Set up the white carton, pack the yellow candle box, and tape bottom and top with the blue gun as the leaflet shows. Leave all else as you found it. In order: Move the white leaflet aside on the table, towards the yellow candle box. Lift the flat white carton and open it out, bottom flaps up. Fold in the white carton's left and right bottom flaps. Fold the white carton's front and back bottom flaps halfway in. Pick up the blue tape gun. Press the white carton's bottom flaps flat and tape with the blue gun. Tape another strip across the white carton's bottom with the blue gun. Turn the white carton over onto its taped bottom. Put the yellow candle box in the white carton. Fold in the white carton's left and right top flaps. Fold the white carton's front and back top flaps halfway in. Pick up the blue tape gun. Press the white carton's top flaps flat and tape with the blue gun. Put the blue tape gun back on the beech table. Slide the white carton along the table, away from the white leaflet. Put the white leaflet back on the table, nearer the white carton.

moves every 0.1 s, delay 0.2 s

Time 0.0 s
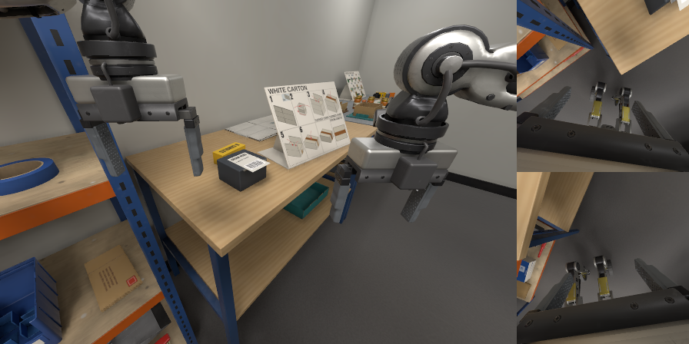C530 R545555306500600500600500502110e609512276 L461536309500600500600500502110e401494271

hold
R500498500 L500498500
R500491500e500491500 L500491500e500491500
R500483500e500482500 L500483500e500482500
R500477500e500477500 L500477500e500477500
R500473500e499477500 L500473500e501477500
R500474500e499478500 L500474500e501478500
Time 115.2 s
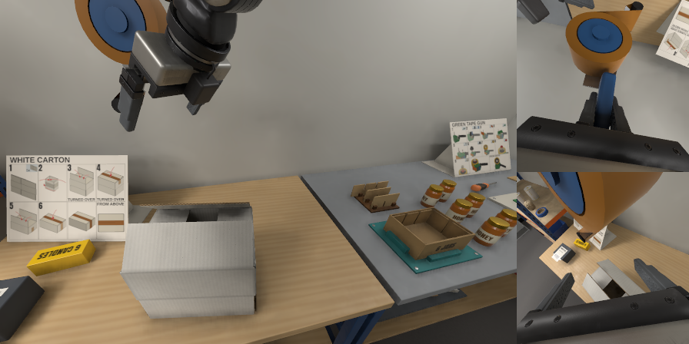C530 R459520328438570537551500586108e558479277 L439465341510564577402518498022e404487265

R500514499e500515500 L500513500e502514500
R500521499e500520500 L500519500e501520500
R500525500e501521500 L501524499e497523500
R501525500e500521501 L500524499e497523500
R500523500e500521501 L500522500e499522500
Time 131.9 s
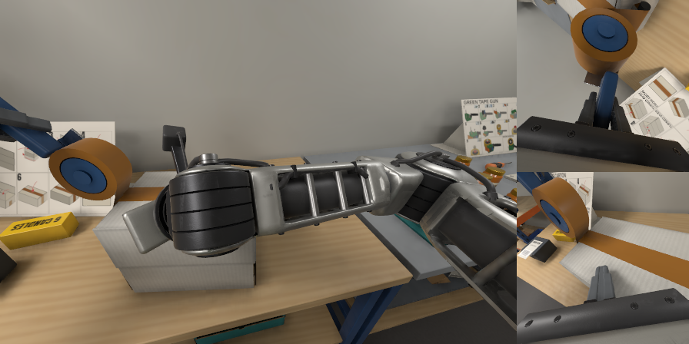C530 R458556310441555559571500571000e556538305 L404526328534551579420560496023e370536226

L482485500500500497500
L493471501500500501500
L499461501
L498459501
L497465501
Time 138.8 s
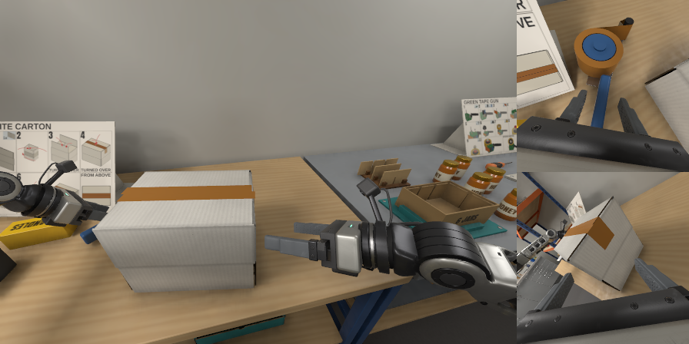C530 R510569310416533543554547570110e620566255 L395589346533577555585500448063e372537245

L498457492499500498500
L501462489499500496507
L507466485498500492500
L512468480498500488509
L518470474497500483500
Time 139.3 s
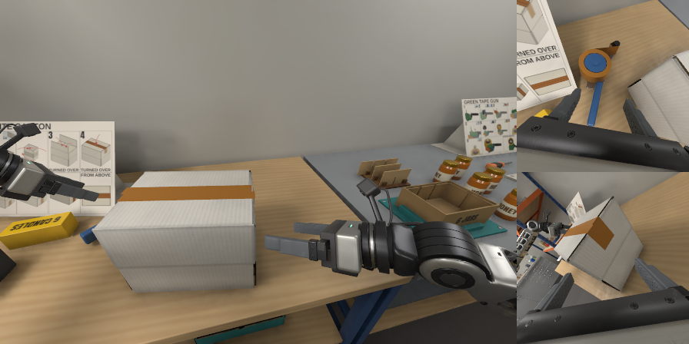C530 R510569310416533543554547570110e620566255 L395565339538575554585494448077e371534238

L522471468496500480510
L525469464495500478500
L526468462494501477508
L525469463494503478500
Re500500500 L523470465494503481506e501509481
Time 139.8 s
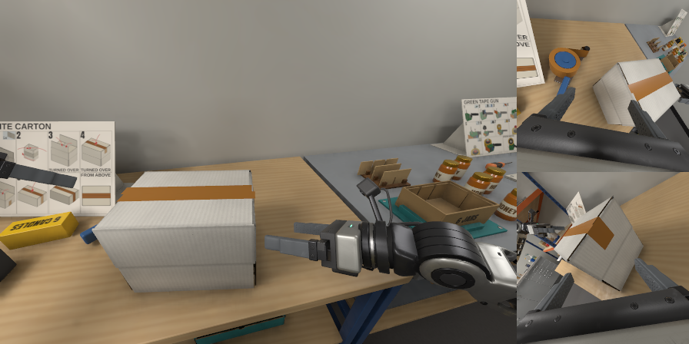C530 R510569310416533543554547570110e619566255 L407548322563560549577460450104e370536226

L520473468495503484500
L517482473497504487500
L510510484502503492500
L505537493508501497500
R500500500 L503550497511500500500
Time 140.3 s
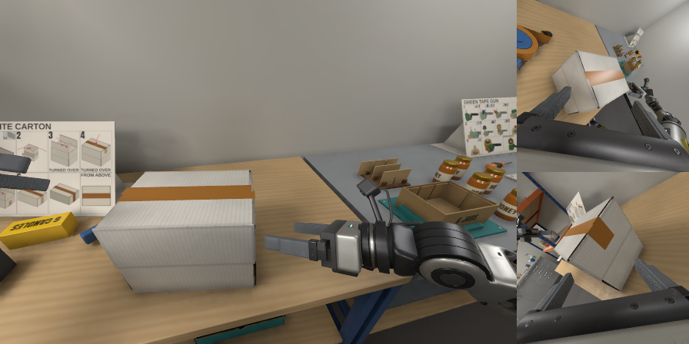C530 R510569310416533543554547570110e619566255 L416537307579544542561439449110e371539218

L503551498512500501500
L503551498512500501500e505510485
L503548498511500501500
L501530499
L500511499502500500500
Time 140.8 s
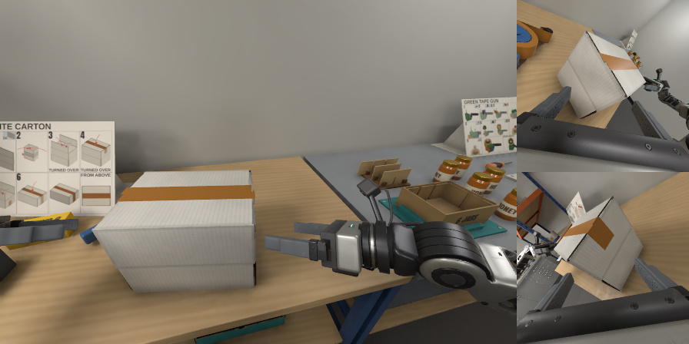C530 R510569310416533543554547570110e620565255 L418566306579534551561452437110e374545206

hold
hold
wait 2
L500499500
L500499499
hold
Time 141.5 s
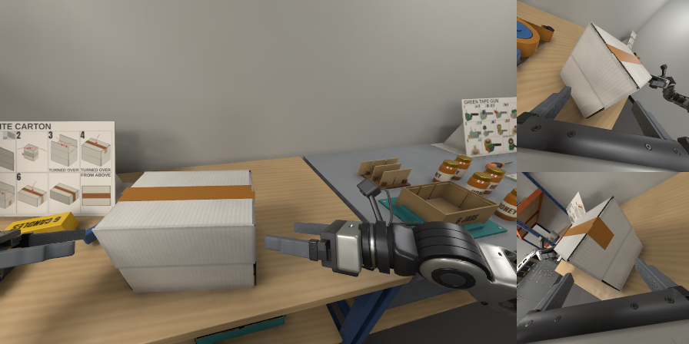C530 R510569310416533543554547570110e620565255 L418569305579533551561453436110e374545205

hold
hold
R508501516497503499500 L492500504497498501497
R516502532494507497500 L483500508494496503491
R520498540491508495500 L477501511492495505500
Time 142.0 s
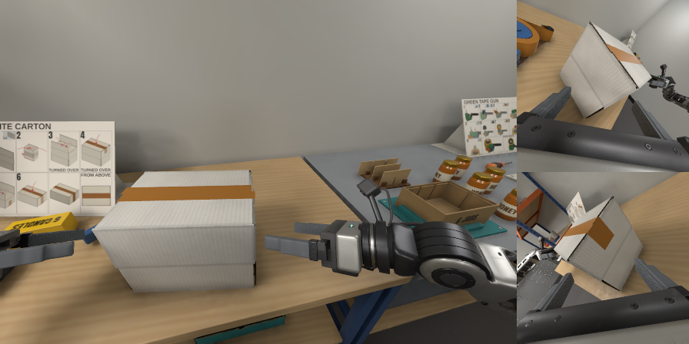C530 R511569313417534543555548568110e619565255 L417569306579534552562452437109e374545205

R521492540489507493500 L475501512492495506491
R519483534487506490500 L475502515492495508500
R516475524486504487500 L476503518493495511489
R513467508486501483500 L478504522495496514500
R512462492487499479500 L481504524497497515490
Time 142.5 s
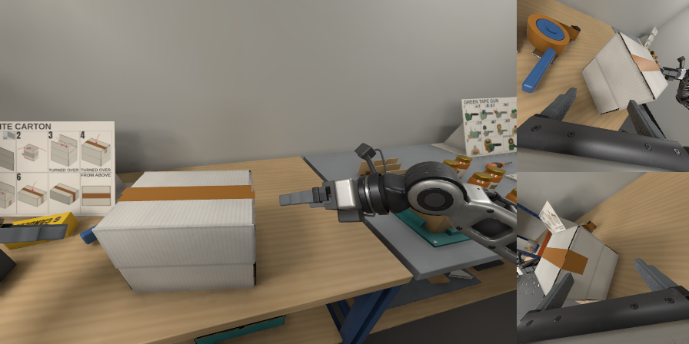C530 R521563331429556543570550551110e615559269 L404570313568551552573453451081e372541212

R515461476488500476500 L485505527500499517500
R519462466489503473500 L488506529502501518490
R527464462491507473500e490447515 L490506529503503518500e499495516
R534466462492512475500e499440499 L489506528504503517494
R538468466493516479500e505440486 L488505527503503514500
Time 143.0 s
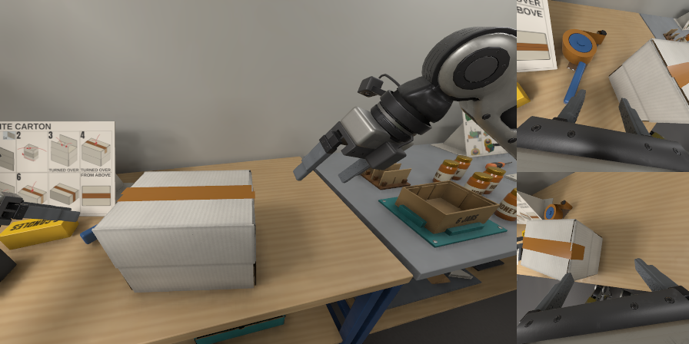C530 R529544321459586530587527541110e607542283 L396572326550569552584475452061e370538223

R537469472494519483500e506449481 L488505525503502512495
R533472478495520489500e506459478 L488505521503501510500
R527475483496518494500e506469478 L488503517502501508500
R517485490497511497500e503482486 L492501509
R506495497
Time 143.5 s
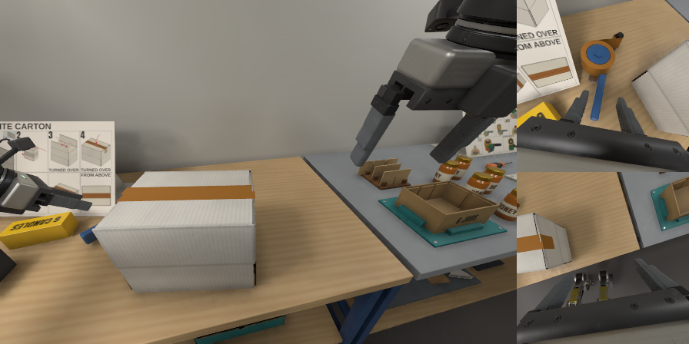C530 R548527306497596527600501509110e609514277 L390575339536576555585498447050e371535236

hold
L500500500
B499500500
B493500500
B484500500
B481500500
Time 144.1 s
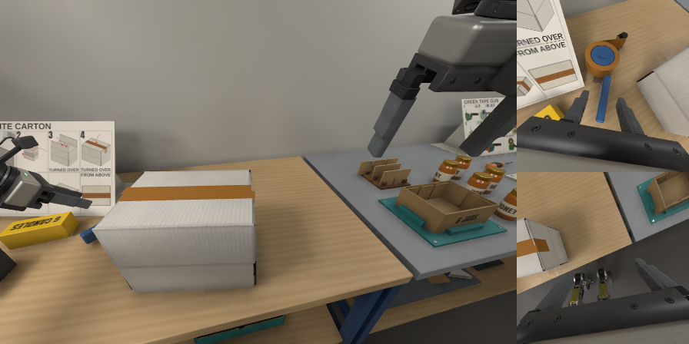C530 R551525304500597525600499503110e610509273 L388575340534577554585500447050e371535238

B487500500
hold
hold
hold
hold
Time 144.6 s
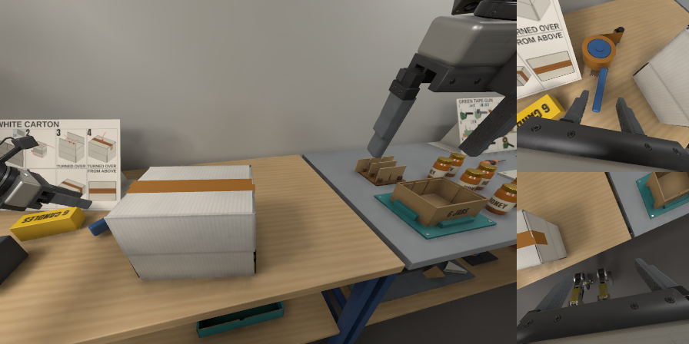C530 R551525304500597525600499503110e610509273 L388575340534576555585500447050e371535238

hold
hold
L506516508
L511533516
L513541520
L512538519500499500497
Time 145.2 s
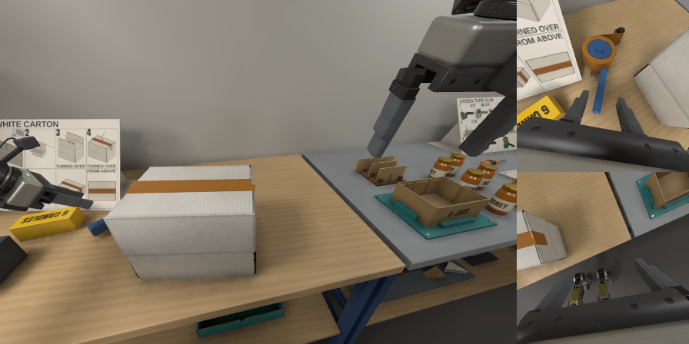C530 R551524304500597525600499503110e610509274 L389577342534576555585500447050e371535240

L510530516500499501497
L508522513
L507517511
L507517511500500500497
L508517511
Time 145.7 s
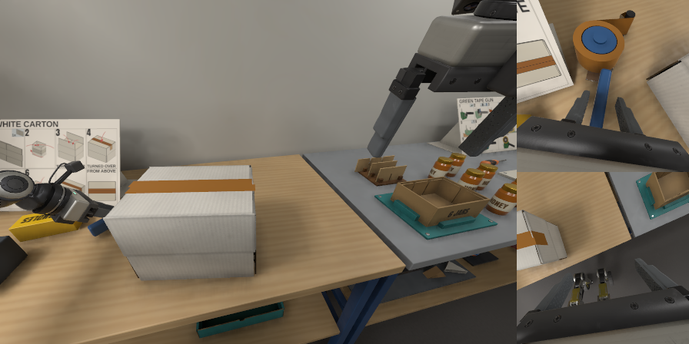C530 R551525304500597525600499503110e610509273 L396596352533577554585500448047e374538252

L507516511
L504510507
hold
hold
L500500499500500500485
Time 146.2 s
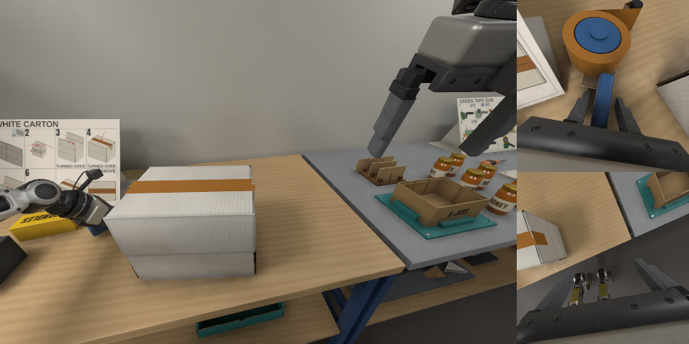C530 R551525304500597525600499503110e610509273 L399604357534577554585500447044e377540258

L500500500
hold
hold
L500500500500500500486
hold
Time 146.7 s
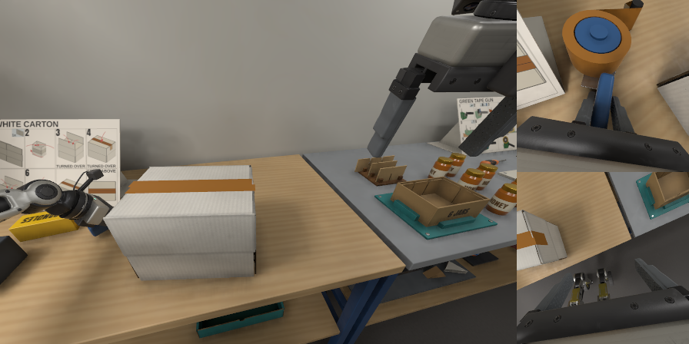C530 R551525304500597525600499503110e610509273 L399604357534577554585500448029e377540258

hold
hold
L500500500500500500490
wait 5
R494500503501498501500e498495499 L500485499e498492497
R488499506501496502500e497491498 L499470498e496487493
R485498506501495502500e495489499 L499456499e495487490
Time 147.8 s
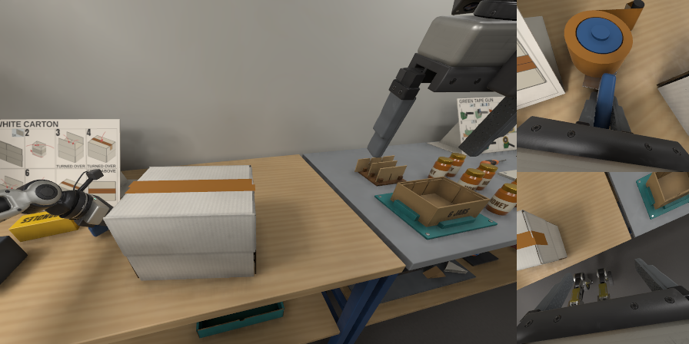C530 R550525304500597525600500503110e610509273 L399603356533577554585500448022e376539257

R483498507502494502500e494490500 L498453496e495489488
R480499508502493503500e493489501 L496449495e495489487
R478499509502492503500e492490502 L496448495e496490489
R476498510503492503500e490492506 L497448495e497490491
R474498512503491504500e488496510 L497449494e498491493
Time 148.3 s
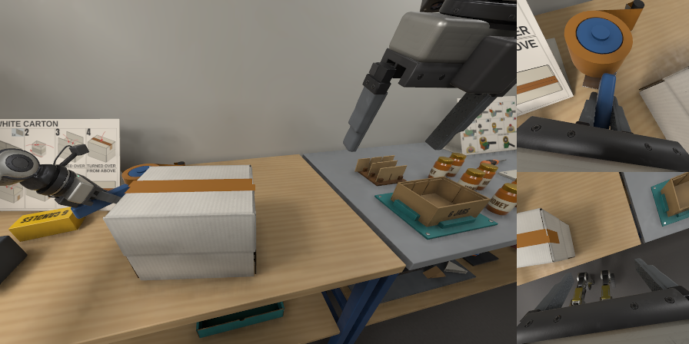C530 R541524308492596527599504514110e606503273 L397580354533578553585500448022e374532252

R472498512503491504500 L497451495503501500500e499491496
R472498511504491504500 L499453497503503501500e501490499
R472498511504491503500 L502455499505506504500
R473498511504491503500 L506456500507509507500
R472498510504491504500 L509457502508513511500
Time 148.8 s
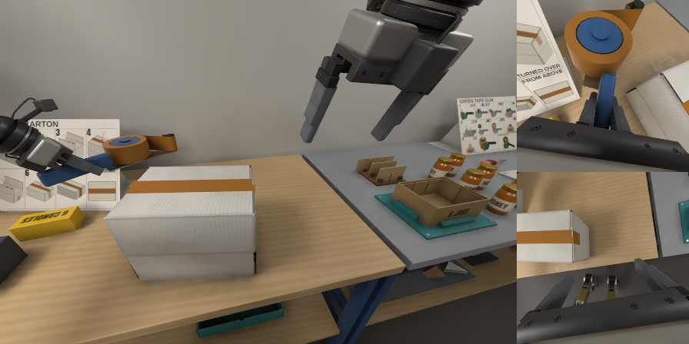C530 R528523314483594530595508529110e600501278 L396557352533578554584501446022e375528251

R472499510504490504500 L512458503510517514500
R472499510504491503500 L514461504512519516500
R471498510504491503500 L515465503513520518500
R471498509505491503500 L516469502513521519500e505487505
R472499509505491503500 L517472502513522519500e505487504
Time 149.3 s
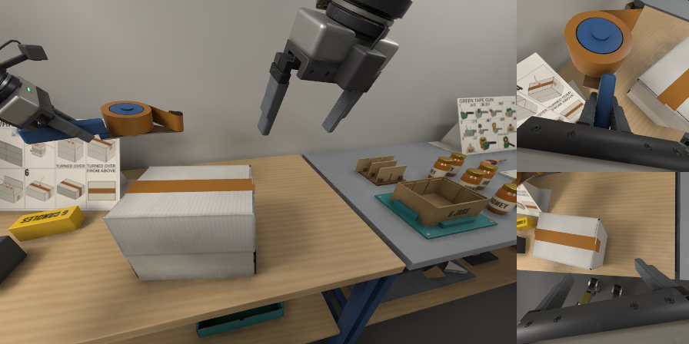C530 R512522319472590533588511546110e592501285 L401534352530577556563528428022e377521256

R472498509505492504500 L517473501512521519500
R471498509504492504500 L517472500512520520500
R471498508505491503500 L518468500512521520500
R472499507505491503500 L518465499511521520500
R472499508505492503500 L518463498511520520500
